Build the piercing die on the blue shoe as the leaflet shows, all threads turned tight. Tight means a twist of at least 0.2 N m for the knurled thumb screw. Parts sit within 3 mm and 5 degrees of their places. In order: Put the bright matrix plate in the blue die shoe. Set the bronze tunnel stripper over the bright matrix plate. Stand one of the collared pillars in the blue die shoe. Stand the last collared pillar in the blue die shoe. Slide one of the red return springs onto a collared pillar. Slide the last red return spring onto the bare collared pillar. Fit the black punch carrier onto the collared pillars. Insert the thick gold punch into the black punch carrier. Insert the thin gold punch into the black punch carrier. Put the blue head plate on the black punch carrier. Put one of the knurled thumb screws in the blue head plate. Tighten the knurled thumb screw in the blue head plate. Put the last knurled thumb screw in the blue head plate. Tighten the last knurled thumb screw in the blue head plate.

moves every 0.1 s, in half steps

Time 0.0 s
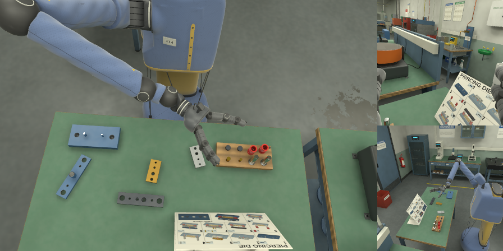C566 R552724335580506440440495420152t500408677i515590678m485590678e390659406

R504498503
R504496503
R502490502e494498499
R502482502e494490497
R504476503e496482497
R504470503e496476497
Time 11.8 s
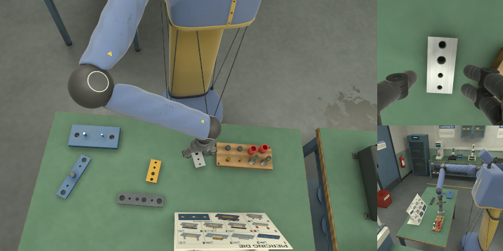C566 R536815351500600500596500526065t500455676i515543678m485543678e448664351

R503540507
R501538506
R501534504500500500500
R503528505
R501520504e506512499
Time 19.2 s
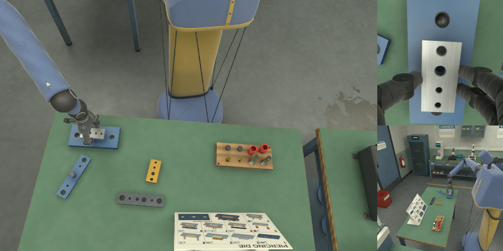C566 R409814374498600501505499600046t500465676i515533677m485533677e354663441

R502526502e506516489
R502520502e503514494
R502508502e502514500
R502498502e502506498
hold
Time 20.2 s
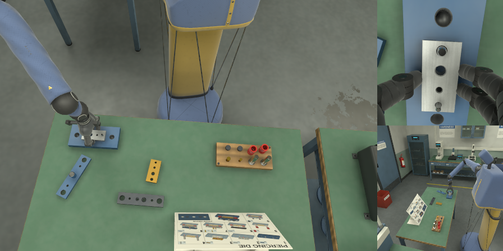C566 R409818374498600501505499600049t500463676i515535678m485535678e354666440

R502474502t500497500i500503500m500503500
R506454501500498502500t500497500i500504500m500504500
R521450493495488503500t500493500i500508500m500507500
R542458480491478507500
R570468469482464513500
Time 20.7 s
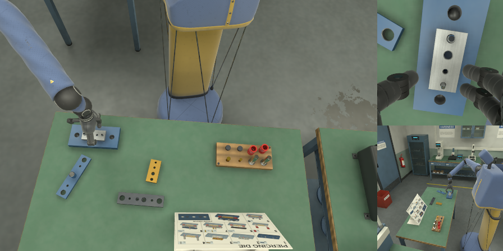C566 R415808370495600495492505600063t500456676i515542678m485542678e354665442

R592476458470452522500i500502500
R603486452462448524500
R605494452462446524500t500499501
R605498450472444522500e541520421
R607500448485444518500e546516414
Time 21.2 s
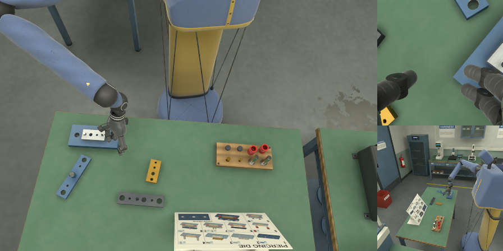C566 R442806355486591462442523578066t500455677i515543678m485543678e363669422

R608504444502444511500e553508411
R604506442519444507500m500501501e562498403
R605506440534444503500e578492393
R598510443544446501500e583506400
R594514446545450499500e588520407
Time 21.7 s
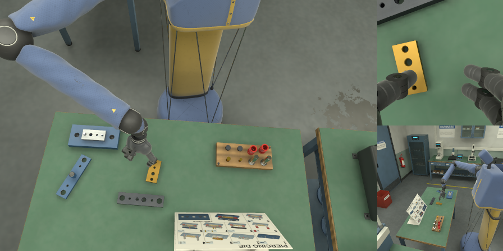C566 R471810339498599483409505540066t500455677i515543678m485544678e383670393

R582518454539456498500e593518411
R562518465526466500500e578516431
R542518478514478500500e553518458
R519512493504490499500e523512483
R506502501
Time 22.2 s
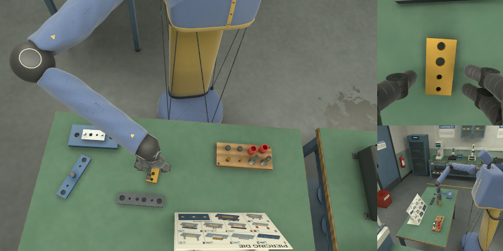C566 R483815332500600500402500519066t500455677i515543678m485544678e400674377

hold
R502496502
R502500500
R502516500
R502532500
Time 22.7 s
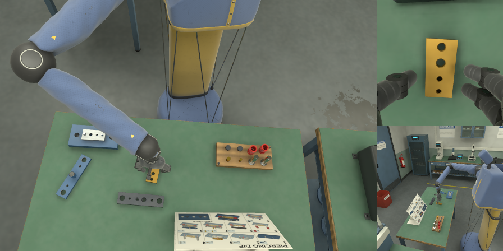C566 R483818332500600500402500519066t500455677i515543678m485544678e401675376

R502538500
R502534500
R502524502
R502516502
hold
